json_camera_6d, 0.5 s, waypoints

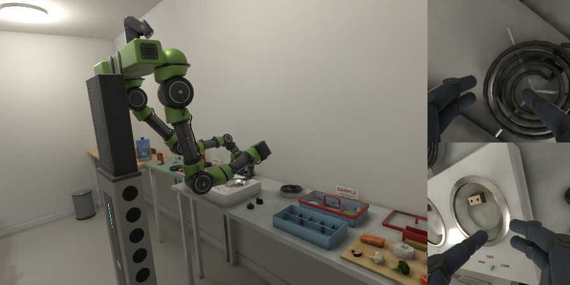R 168 181 1331, -13 82 56, 45 55 -70, 26, tips 0 -22 145, 12 21 146, -12 21 146. L 169 197 1687, 10 94 33, 93 3 -35, 55, tips 0 37 146, 12 -35 147, -12 -36 147. Base. Camera 1429, -9 -98 -18
{"right": {"position": [0.168, 0.181, 1.331], "rotation": [0.882, -0.160, 0.443, 0.452, 0.550, -0.702], "gripper": 0.026, "thumb": [0.000, -0.022, 0.145], "index": [0.012, 0.021, 0.146], "middle": [-0.012, 0.021, 0.146]}, "left": {"position": [0.169, 0.197, 1.687], "rotation": [0.342, -0.347, 0.873, 0.935, 0.030, -0.354], "gripper": 0.055, "thumb": [0.000, 0.037, 0.146], "index": [0.012, -0.035, 0.147], "middle": [-0.012, -0.036, 0.147]}, "base": [0.000, 0.000, 0.000]}

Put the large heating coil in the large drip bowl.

{"right": {"position": [0.169, 0.182, 1.331], "rotation": [0.882, -0.160, 0.443, 0.452, 0.550, -0.703], "gripper": 0.026, "thumb": [0.000, -0.022, 0.145], "index": [0.012, 0.022, 0.147], "middle": [-0.012, 0.021, 0.146]}, "left": {"position": [0.171, 0.214, 1.691], "rotation": [0.352, -0.347, 0.869, 0.931, 0.031, -0.365], "gripper": 0.055, "thumb": [0.000, 0.037, 0.146], "index": [0.012, -0.036, 0.147], "middle": [-0.012, -0.036, 0.147]}, "base": [0.000, 0.000, 0.000]}
